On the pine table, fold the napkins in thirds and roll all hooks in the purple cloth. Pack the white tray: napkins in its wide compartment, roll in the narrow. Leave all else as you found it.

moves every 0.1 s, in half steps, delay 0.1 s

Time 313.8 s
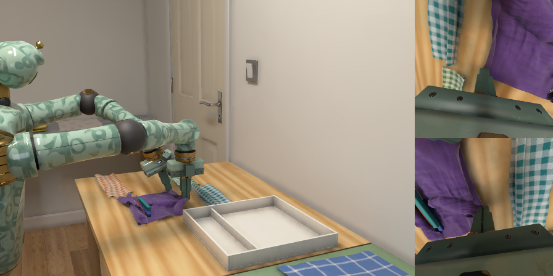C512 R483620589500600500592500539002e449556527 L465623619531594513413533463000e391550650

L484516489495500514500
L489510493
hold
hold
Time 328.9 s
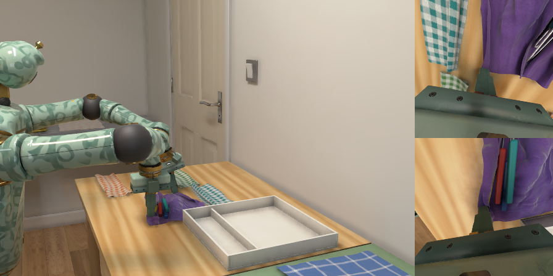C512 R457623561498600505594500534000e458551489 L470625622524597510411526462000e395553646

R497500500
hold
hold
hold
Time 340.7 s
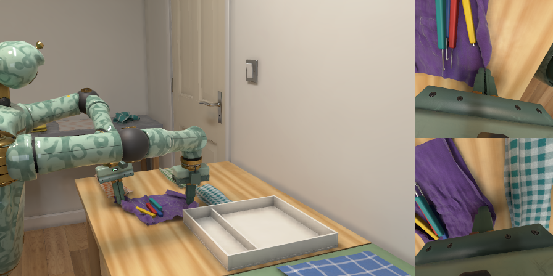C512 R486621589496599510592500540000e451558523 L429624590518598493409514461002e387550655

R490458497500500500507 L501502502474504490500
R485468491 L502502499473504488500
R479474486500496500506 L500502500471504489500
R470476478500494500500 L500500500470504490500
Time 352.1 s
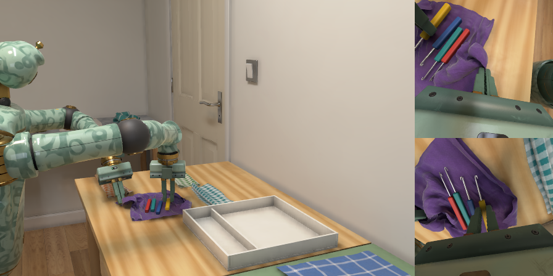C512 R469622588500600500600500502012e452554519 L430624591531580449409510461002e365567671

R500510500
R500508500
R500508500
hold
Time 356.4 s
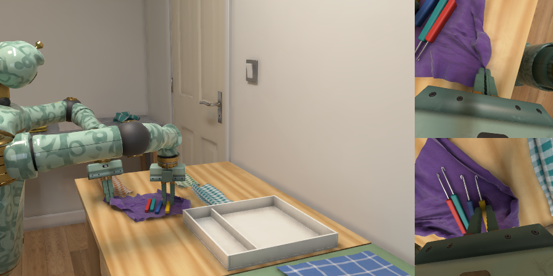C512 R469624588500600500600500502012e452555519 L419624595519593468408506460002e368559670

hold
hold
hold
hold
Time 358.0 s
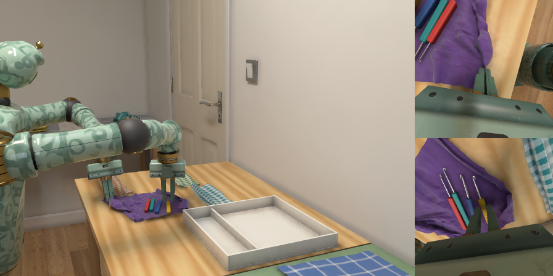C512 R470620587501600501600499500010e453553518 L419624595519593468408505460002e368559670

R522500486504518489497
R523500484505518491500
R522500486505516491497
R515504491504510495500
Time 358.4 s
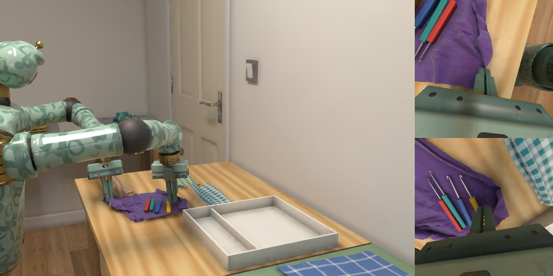C512 R474620584507600504599493488000e454553513 L419624595519593468408505461002e368559670

R509508493
R505514496
R503520498
R500518500
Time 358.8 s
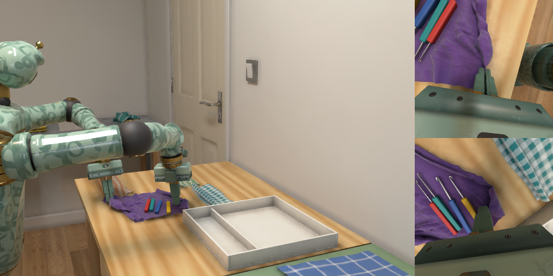C512 R476623583509599504598492485000e455555512 L419624595519593468408505460002e368559670

hold
hold
hold
R503498498
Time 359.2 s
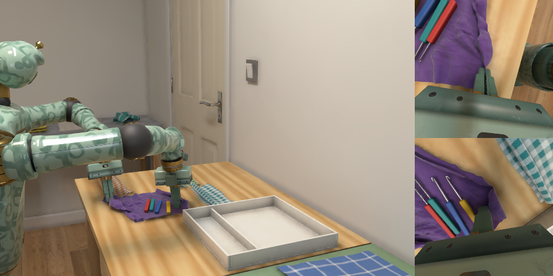C512 R476625583509599504598492485000e455555513 L419624595519593468408505461002e368559670

R508498497
R510498497
R510500500
R510500500
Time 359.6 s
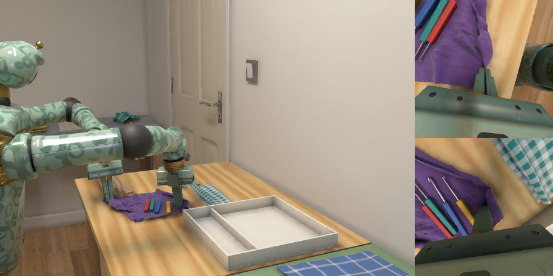C512 R478625583509600504598492485000e455556513 L419624595519593468408505461002e368559670

R510498497
R510498497
R510498497
R512500499
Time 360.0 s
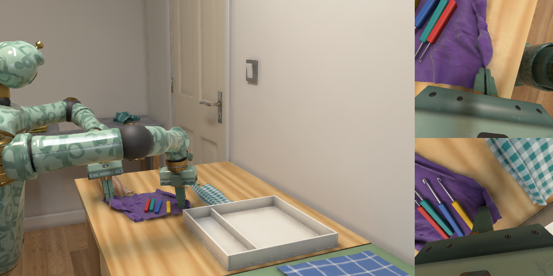C512 R481625582509600504598492485000e455556513 L419624595519593468408505461002e368559670

R512500499
R509500498
R510498497
R510498497
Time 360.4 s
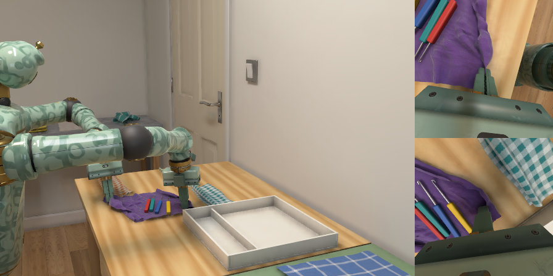C512 R483625582509599504598492485000e455556513 L419624595519593468408505461002e368559670

R512498499
R510500500
R509500498
R510500497
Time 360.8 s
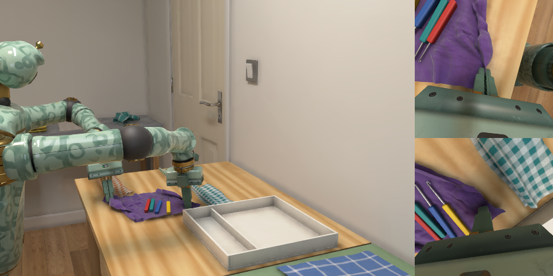C512 R486625582509600504599492485000e454557514 L419624595519593468408505460002e368559670

R510498497
R510498497
R512498499
R512500499
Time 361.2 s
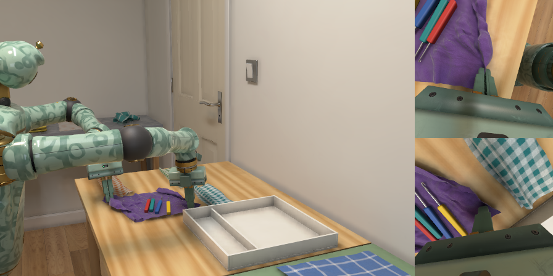C512 R488625581509600504598492485000e454557515 L419624595519593468408505460002e368559670

R510500497
R510498497
R510498497
R512498499
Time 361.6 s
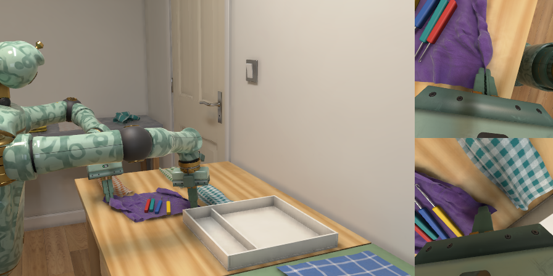C512 R491625581509600504598492485000e454558515 L419624595519593468408505461002e368559670

R510500500
R509500498
R510498497
R510498497
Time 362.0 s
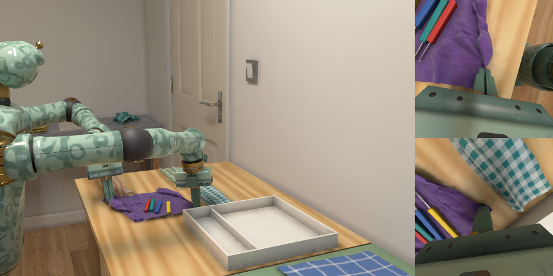C512 R493625581509599504599492485000e454558516 L419624595519593468408505461002e368559670

R512498499
R512498499
hold
R502500499
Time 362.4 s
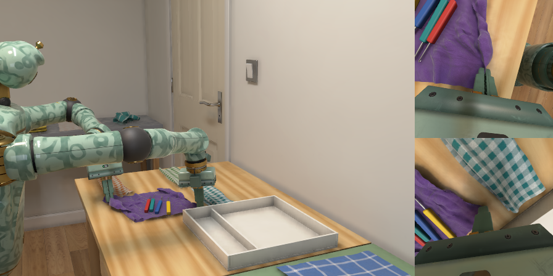C512 R495625580509600504598492485000e453559517 L419624595519593468408505460002e368559670

hold
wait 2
R500494500
R504478499
R507462499
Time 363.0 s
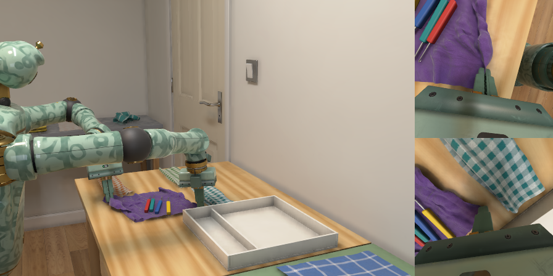C512 R496624580509599504599492485000e453558517 L419624595519593468408505461002e368559670

R504460499
R499468498500500500507
R490476497498500501500
R479482496498498504507
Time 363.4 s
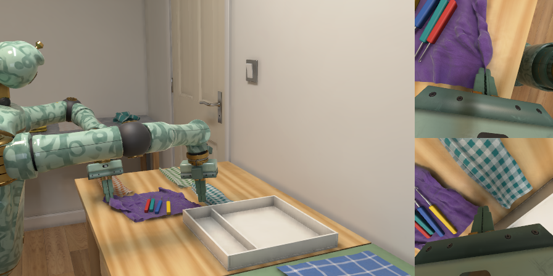C512 R496617580509599504598492485004e453554517 L419624595519593468408505461002e368559670

R462486494499494506500 L499498498499500498500
R447488490499492508508
R437490488500490510500 L499498498496500498500
R433492489499490511503 L500500500496500498500
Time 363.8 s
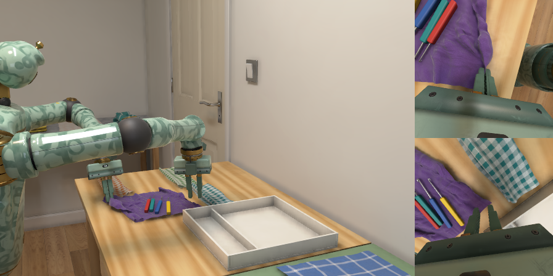C512 R488614579504600504599496489019e455551511 L419624595520592468408506461002e367559670

R433492489499492508500 L500500500496500498500
R437494488499494506500 L498498501493500498500
R445500487500494503500 L498498501493500498500
R450504491498496501500 L500500500493500498500
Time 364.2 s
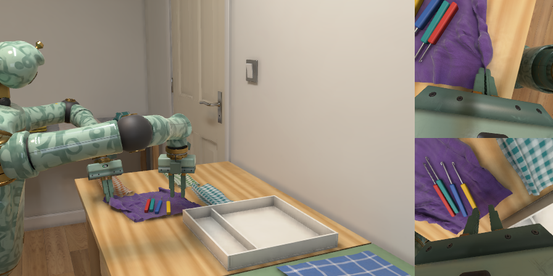C512 R474614576499600503600501495022e456549505 L419624595521591464408506460002e364561672

R453508491498496501500 L500500500493500498500
R455510491497496500500 L500498500492500496500
R457514490496496498500 L500498500491502495500
R460516491496498498500 L500498500492502496500
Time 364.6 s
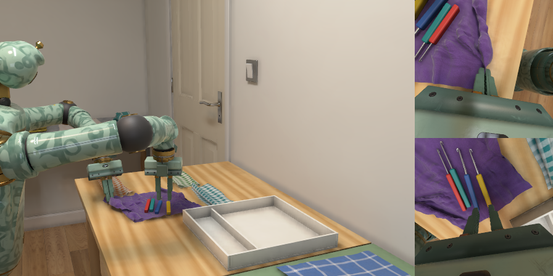C512 R465616575500600502600500498022e456549504 L419624595523588459408506460002e361563673

R474510495 L500498500496500498500
R490502497498500501500
L499500498
hold
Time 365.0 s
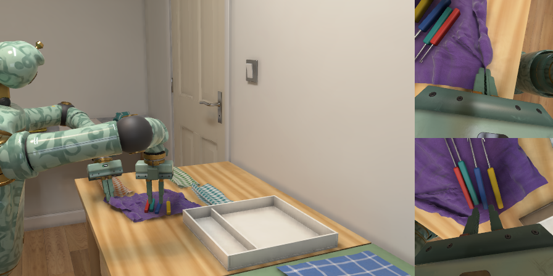C512 R460618574500600500600500499022e456549504 L419624595524587456408506460002e360563673

hold
hold
R500506500
R500514497
R502518496
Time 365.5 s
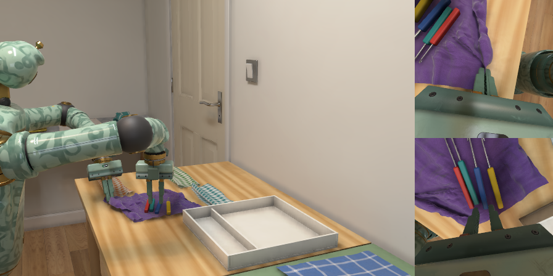C512 R460619574500600500600500499022e456550504 L419624595524587456408506460002e360563673

R504516495
R502516496
R503516498
R503516498
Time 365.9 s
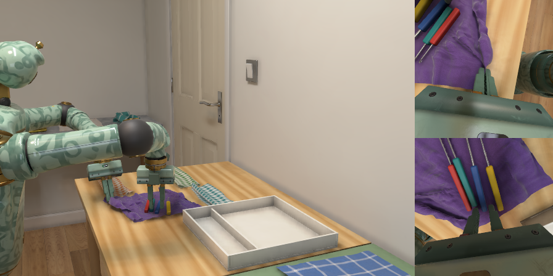C512 R461622573500600500600500499022e457552503 L419624595524587456408506460002e360563673

R502514496
R500510497
hold
hold
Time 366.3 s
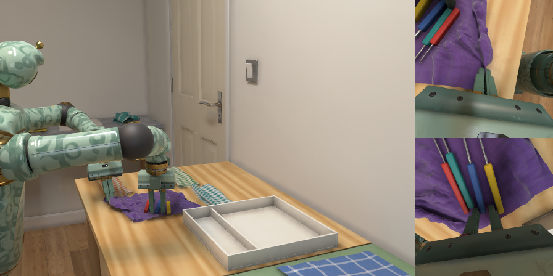C512 R462625573500600500600500499022e457553503 L419624595524587456408506460002e360563673

R500498500500500500496
hold
R499500498500500500496
hold
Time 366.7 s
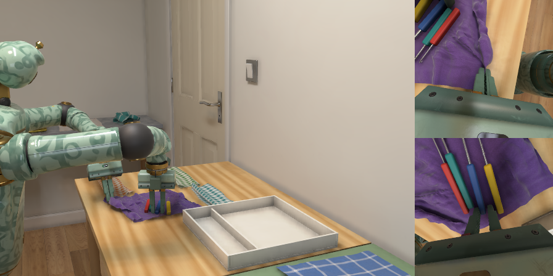C512 R462625573500600500600500499015e457553503 L419624595524587456408506460002e360563673

R499498498500500500496
hold
R500498500502500499497
hold
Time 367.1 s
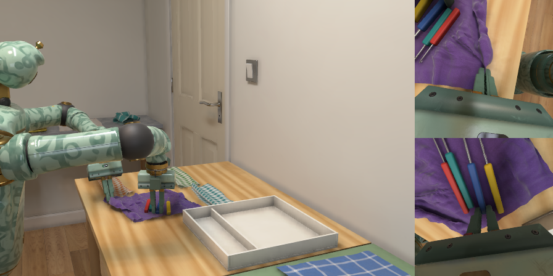C512 R462625573500600500600500499012e457553503 L419624595524587456408506460002e360563673

R498498501500500500497
R497498500500500500497
R499498498500500500497
R500500500500500500497
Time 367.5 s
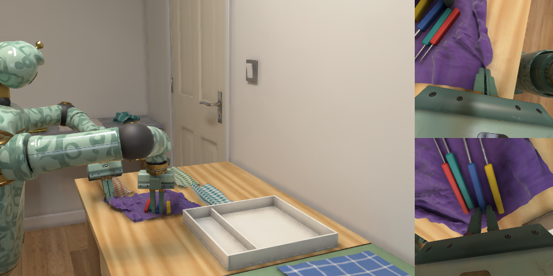C512 R462625573500600500600500499012e457553503 L419624595524587456408506460002e360563673

R500500500500500500497
hold
hold
R499488498500500500497
R499476498
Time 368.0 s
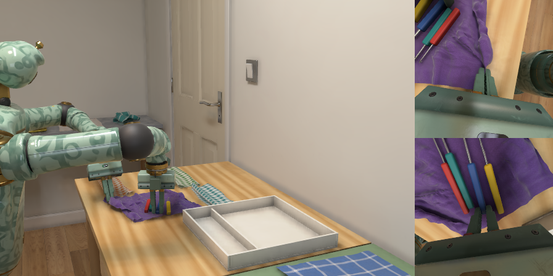C512 R462625573500600500600500499012e457553503 L419624595524587456408506460002e360563673

R497474500
R497478500
R497482500
R496486498
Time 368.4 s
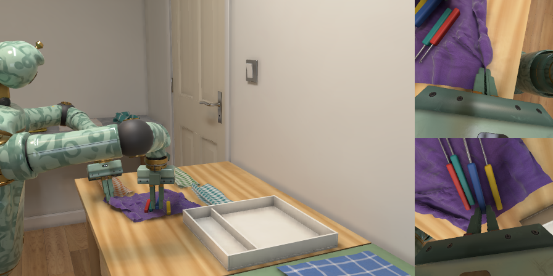C512 R461620573500600500600500499012e457550502 L419624595524587456408506460002e360563673

R495492496500496500500
R492496496500490500500
R488498497500482500500
R483498498500476500500
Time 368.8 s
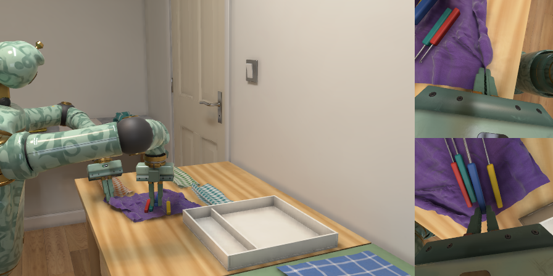C512 R460619572500600500600500504012e457549502 L419624595524587456408506460002e360563673

R480498498500470500500
R478498497500466500500
R478498497500464500500
R478498497500464500500
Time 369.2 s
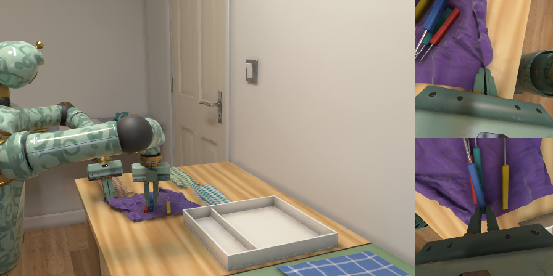C512 R456619572500600500597500526012e456548502 L419624595524587456408506460002e360563673

R478498497500466500500
R480498498500470500500
R483500498500476500500
R486500498501482502500
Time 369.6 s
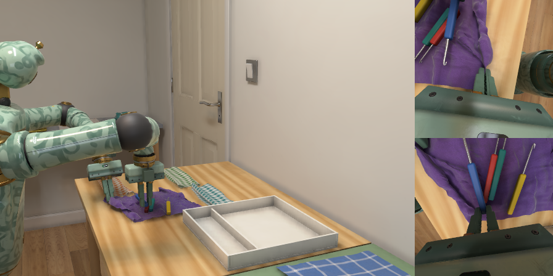C512 R452619571500600500588500548012e456547502 L419624595524587456408506460002e360563673

R489504499501488502500
R493508501500494500500
R494512499500496500500
R496516498
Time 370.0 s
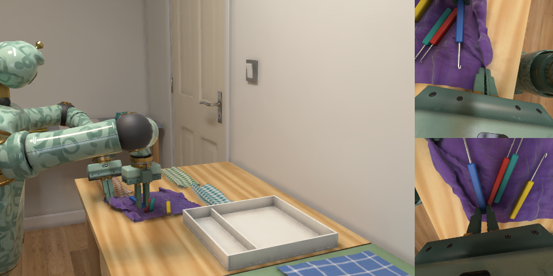C512 R450620571500600500583500555012e456548502 L419624595524587456408506460002e360563673

R497520500500498500500
R497520500
R497512500
R501500502500500500500
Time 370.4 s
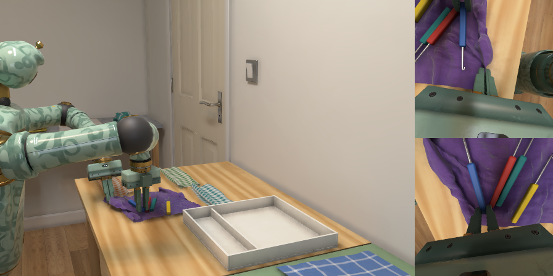C512 R450623571500600500583500556012e456549503 L419624595524587456408506460002e360563673

hold
hold
hold
hold
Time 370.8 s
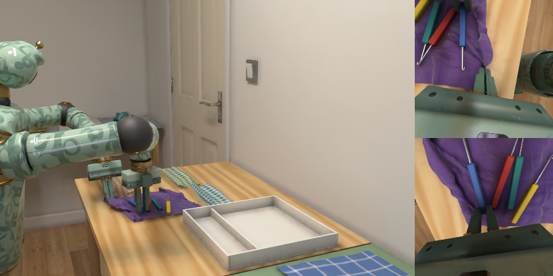C512 R450623572500600500583500556012e456549503 L419624595524587456408506460002e360563673

hold
hold
hold
hold
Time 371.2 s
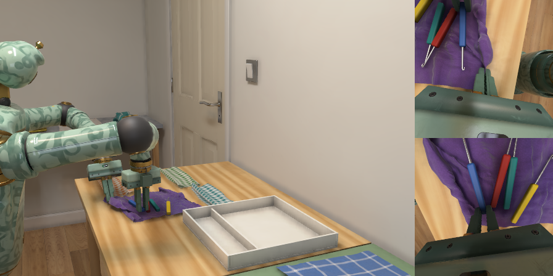C512 R450623572500600500583500556012e456549503 L419624595524587456408506460002e360563673

hold
hold
hold
hold
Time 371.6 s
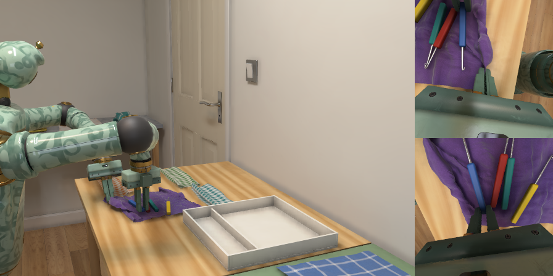C512 R450623572500600500583500556012e456549503 L419624595524587456408506460002e360563673

hold
hold
hold
R498498497
R498498494
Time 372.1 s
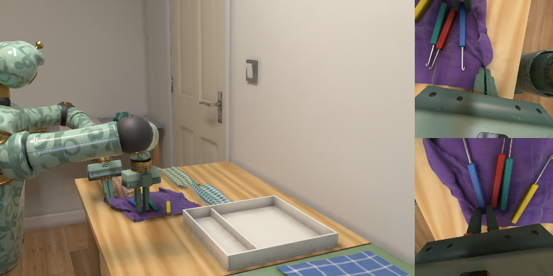C512 R450623572500600500583500556012e456549503 L419624595524587456408506460002e360563673

R499498493
R499498493
R498500494
R499502496
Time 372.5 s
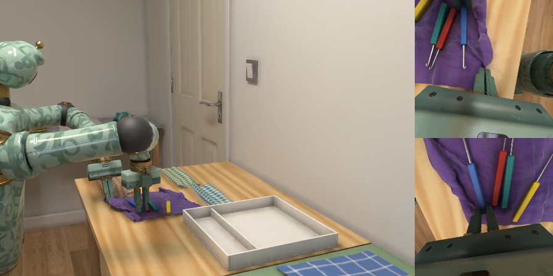C512 R450623570500600500583500556012e457549501 L419624595524587456408506460002e360563673

R499504498
R499506498
R497506500
R497506500502500499500
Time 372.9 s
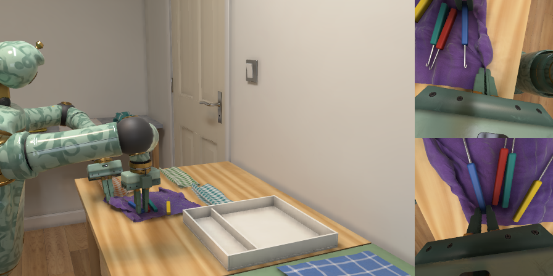C512 R450624570500600500583500556012e457550501 L419624595524587456408506460002e360563673

R498504501
hold
hold
R499500498500500500510
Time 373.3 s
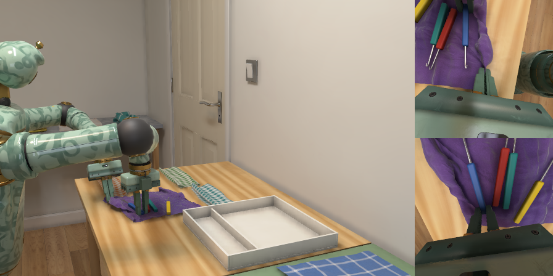C512 R450625570500600500583499556012e457550501 L419624595524587456408506460002e360563673

hold
R499498498500500500504
R500498500
hold
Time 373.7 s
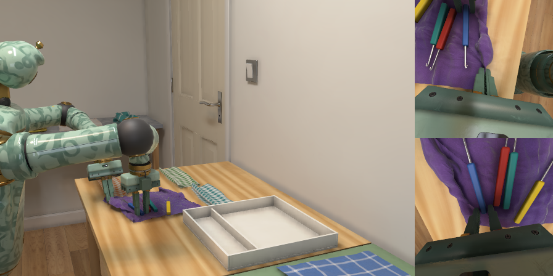C512 R450625570500600500583499556018e457550501 L419624595524587456408506460002e360563673

R500492500
R499482498
R499474498
R500470500
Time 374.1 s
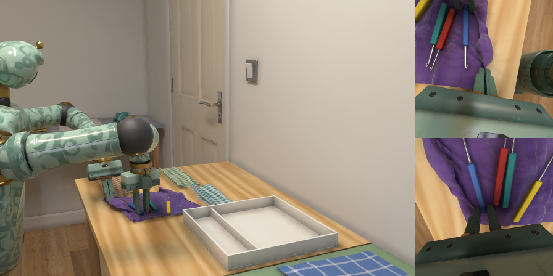C512 R450623570500600500583499556018e457549501 L419624595524587456408506460002e360563673

R502474503500504500500
R511484507500508500503
R521490514500514500500
R532492521500522500500
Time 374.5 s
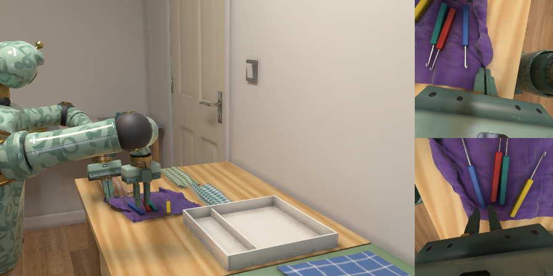C512 R451618571500600501585499553021e456547501 L419624595524587456408506460002e360563673

R538494526500528500500
R542494528500532500500
R542496528499532498500
R540498525499528498500
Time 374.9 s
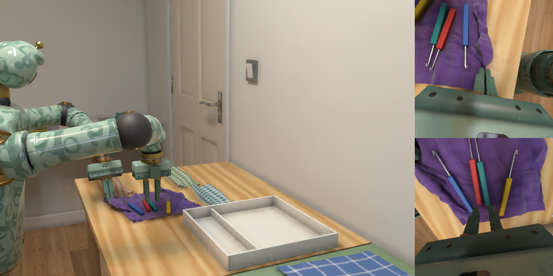C512 R460617577500600500594500534021e455548507 L419624595524587456408506460002e360563673

R534500521500524500500
R529502518502520499500
R524504514502516499500
R520506512499514498500
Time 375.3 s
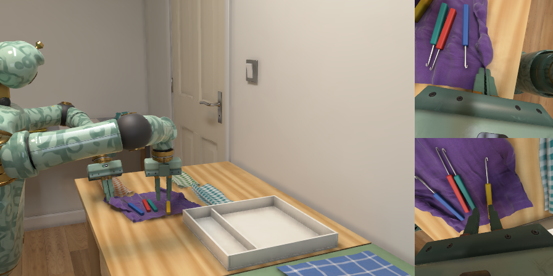C512 R467617581500600500598500517021e454550512 L419624595524587456408506460002e360563673

R513506507500510500500
R505502504
hold
hold
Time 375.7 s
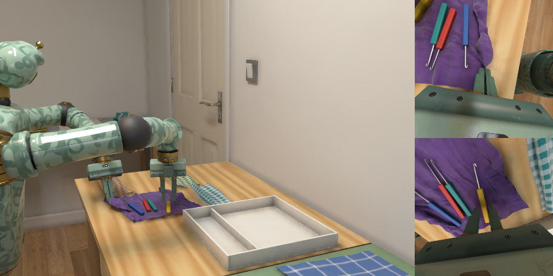C512 R470618582500600500599500512021e454551513 L419624595524587456408506460002e360563673

hold
R499502498
R499506498
R499510498
R500510500
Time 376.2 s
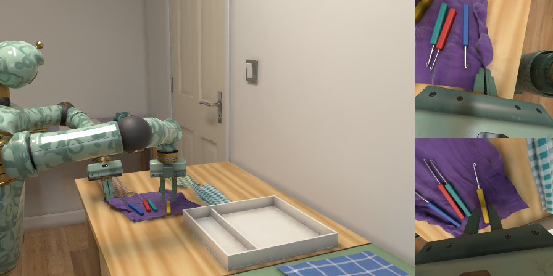C512 R470619582500600500599500512021e454551513 L419624595524587456408506460002e360563673

R500510497
R500512497500502500500
R499512498
R499510498
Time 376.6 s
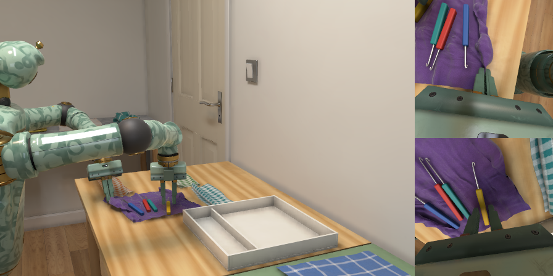C512 R470622582500600500599500511021e454553513 L419624595524587456408506460002e360563673

R499508498
R500506497
hold
hold
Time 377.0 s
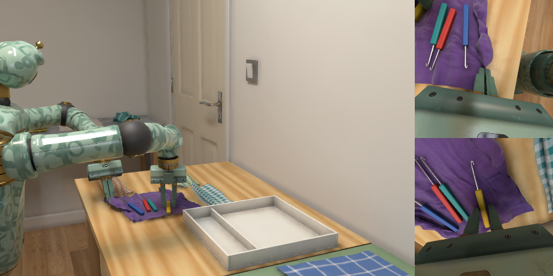C512 R470624582500600500599500511021e454554513 L419624595524587456408506460002e360563673

hold
R498498501500500500496
hold
R500500500499500498496
R499500498
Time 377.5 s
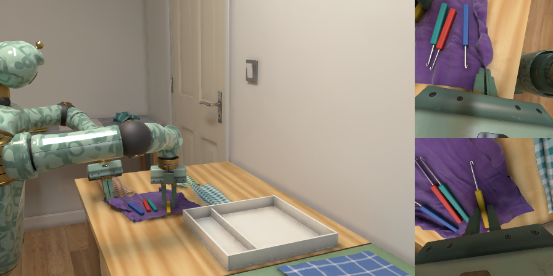C512 R470624582500600500599500511014e454554514 L419624595524587456408506460002e360563673

R499498498500500500497
hold
R500498500502500499497
R500498500502500499497
